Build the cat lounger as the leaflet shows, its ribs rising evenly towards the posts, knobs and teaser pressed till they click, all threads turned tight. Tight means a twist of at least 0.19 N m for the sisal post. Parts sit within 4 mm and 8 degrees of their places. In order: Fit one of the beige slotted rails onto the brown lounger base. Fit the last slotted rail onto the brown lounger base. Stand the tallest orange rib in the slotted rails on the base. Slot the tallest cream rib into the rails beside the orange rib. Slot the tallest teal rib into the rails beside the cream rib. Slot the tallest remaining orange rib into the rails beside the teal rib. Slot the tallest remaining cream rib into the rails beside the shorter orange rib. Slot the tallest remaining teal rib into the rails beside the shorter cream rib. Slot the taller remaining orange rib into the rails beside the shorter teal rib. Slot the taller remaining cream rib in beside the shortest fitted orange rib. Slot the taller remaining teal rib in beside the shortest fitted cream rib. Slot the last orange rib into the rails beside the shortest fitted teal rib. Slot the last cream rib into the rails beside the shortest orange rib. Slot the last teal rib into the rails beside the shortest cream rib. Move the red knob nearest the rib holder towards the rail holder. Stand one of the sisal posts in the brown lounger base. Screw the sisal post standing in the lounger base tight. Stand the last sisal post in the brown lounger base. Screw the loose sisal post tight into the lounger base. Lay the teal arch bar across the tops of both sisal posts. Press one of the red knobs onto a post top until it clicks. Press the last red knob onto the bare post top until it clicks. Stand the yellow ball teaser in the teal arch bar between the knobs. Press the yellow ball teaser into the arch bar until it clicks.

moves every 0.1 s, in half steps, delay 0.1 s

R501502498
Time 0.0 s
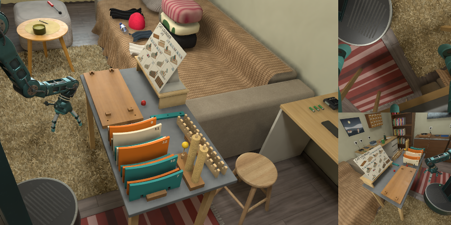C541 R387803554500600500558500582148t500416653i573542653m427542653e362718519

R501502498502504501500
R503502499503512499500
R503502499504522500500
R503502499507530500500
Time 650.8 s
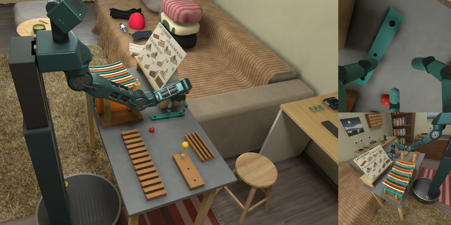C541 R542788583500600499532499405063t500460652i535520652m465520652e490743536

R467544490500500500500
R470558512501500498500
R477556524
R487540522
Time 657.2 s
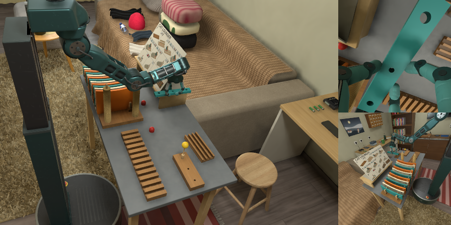C541 R534757585500600499532499405041t500468652i523513651m476514651e483710534

R502460497i499492499m501492499e493450528
R500460496i499492499m500492499e493450528
R499458497i499492499m500492499e492448530
R500462496i498492498m501492499e492448530
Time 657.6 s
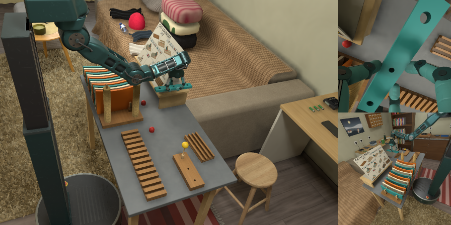C541 R534748585500600499532499405041t500468652i523513651m476514651e483701534

R502470497i498492498m501492499e492448530
R502480497i498492498m501492499e492462530
R501490498i499492498m501492498e493476531
Ri499492498m501492498
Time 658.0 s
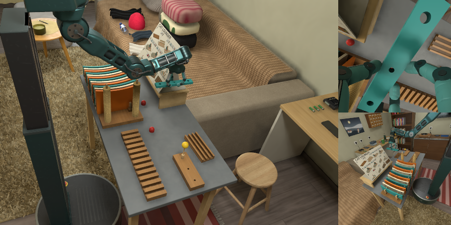C541 R534741585500600499532499405041t500468652i523513651m476514651e483693534

Ri499492498m501492498
Ri499492498m500492498
Ri499492499m500492499
R500500496i499492498m500492499
R493496496i499492498m501492499
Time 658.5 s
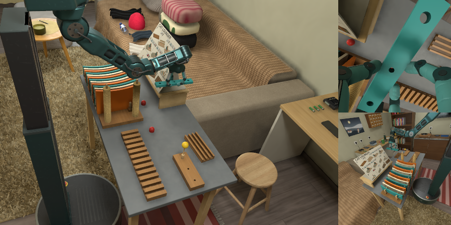C541 R534741585500600499532499405041t500468652i523513651m476514650e483692534

R480490495t500513495i498492498m501492499
R461478496i499492499m501492499
R440464495502500501500i499492499m501492499
R422456494503502499500i498492499m501492499
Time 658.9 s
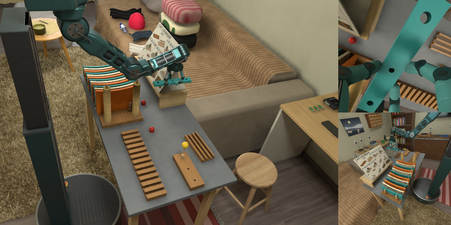C541 R530739585500600499532499405041t500468652i523513651m476514651e480696533

R412452495503504499500t500512496i498492498m501492498
R407456496505508496500i498492498m501492498
R403464499508510491500i498492498m501492498
R399480494511512490500i499492498m501492499
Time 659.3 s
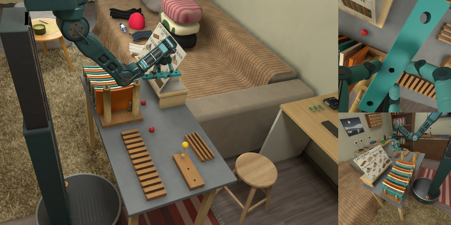C541 R513729585503600502530501404040t500468652i523513651m476514651e469704532

R398492489512510491500i499492498m501492499
R400504481511504497500i499492498m501492499
R402508473505498503500i499492498m501492498
R407514464499492509500i499492498m501492498
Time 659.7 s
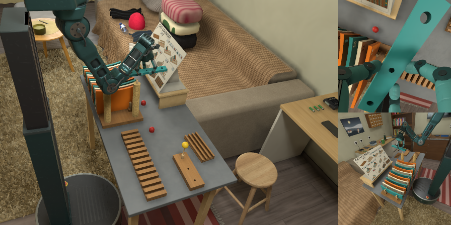C541 R491726584510599509524506403041t500468652i523513651m476514651e452714526

R410518459494486510500i499492499m501492499
R420522455491484511500i499492499m501492499
R429522456489484510500i499492499m501492499
R448522462489486510500i498492498m501492498
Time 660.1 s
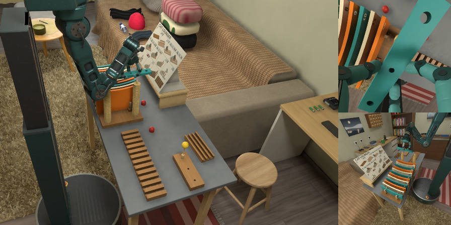C541 R472729577505600507532505405041t500468652i523513651m476514651e440718519

R467520474491490507500i498492498m501492498
R487516483495494504500i498492498m501492498
R499508490i499492498m501492499
Ri499492498m501492499
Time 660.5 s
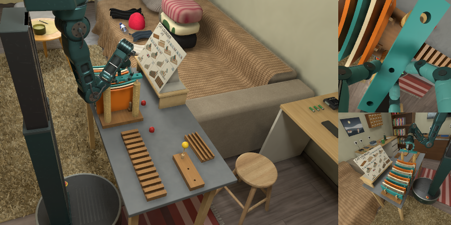C541 R462732572501600502538502408041t500468652i523513651m476514651e434719515

R506502494499500502500i499492499m501492499
Ri499492499m501492499
R507506495499500502500i498492498m501492498
R509510493498500503500i498492498m501492498
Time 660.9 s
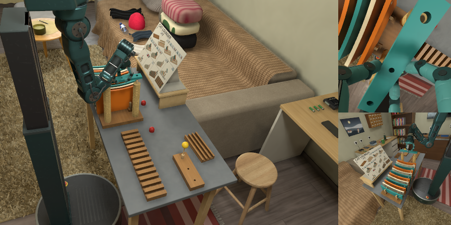C541 R462733572500600502539501408041t500468652i523513651m476514651e434719515

R510514492i498492498m501492498
R509516493i499492499m501492499
R506516494i499492498m501492499
R504514493i498492498m501492499
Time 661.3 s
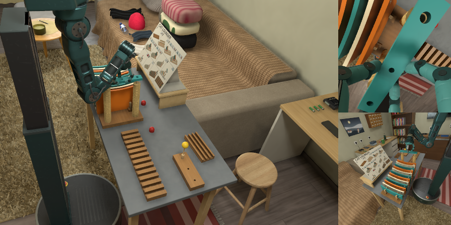C541 R463735571499600501539501408041t500468652i523513651m476514651e434720515

R504510493i498492498m501492498
Ri499492498m501492498
Ri499492498m501492498
Ri499492499m501492499
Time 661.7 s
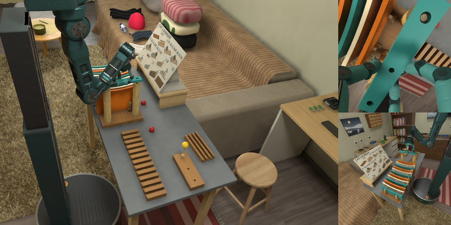C541 R463737571499600501539501408040t500468652i523513651m476514651e433720514

Ri499492499m501492499
Ri498492499m501492499
R506502494i498492498m501492499
R509502493i498492498m501492499
